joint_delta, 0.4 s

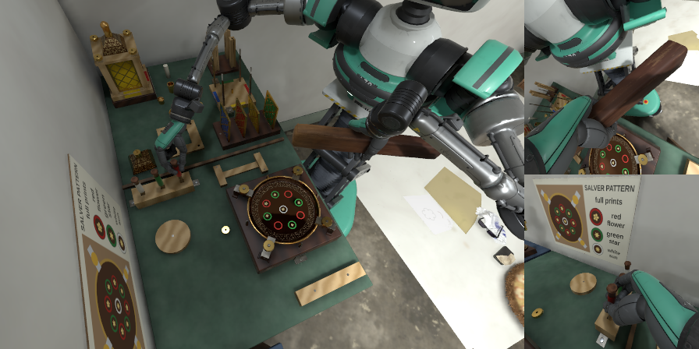R joints 65 64 -73 95 65 -29 59, 604 -239 117, 15 54 -83, 98 -20 5, 0, tips 20 44 122, 23 63 123, 5 43 110, -10 38 59, -21 38 55. L joints 90 51 -65 125 119 -103 -64, 308 135 287, 22 20 -96, 79 55 29, 0, tips 18 -53 119, 21 -61 124, 4 -55 123, -12 -55 120, -26 -64 109. Torso joints 264. Base. Camera 755 188 805, -40 -31 -86, -71 70 8

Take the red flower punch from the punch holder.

R489495498492491513503500t500521489i498486495m500500501r500500500l500500501 L501500501500502500500500t502486492i499512496m500500500l501502500 B500500500
